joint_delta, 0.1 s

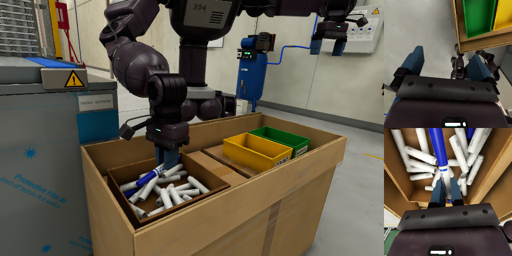R joints 81 39 -40 55 -128 74 -102, 823 -240 511, 2 1 -100, -79 -61 -2, 15. L joints 13 95 19 128 86 -81 43, 561 402 803, 0 0 -100, 0 -100 0, 94. Torso joints 54. Camera 1286 -299 754, -92 23 -32, 23 97 6

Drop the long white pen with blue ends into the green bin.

R501515502532506522513498
